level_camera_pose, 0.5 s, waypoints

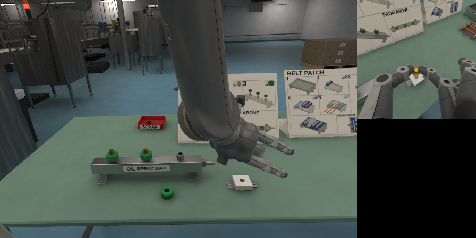R 172 321 472, 46 67 59, 80 -2 -60, 10, tips 0 -19 176, 30 108 170, 0 14 178, -30 108 170. Base. Camera 458, -2 42 91, 100 4 0
R543580368546567559580498440010t500500500i500500500m500500500r500500500 B500500500

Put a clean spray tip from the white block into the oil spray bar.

R518573375533567566590499456000t500506498i500491505m500493497r500491505
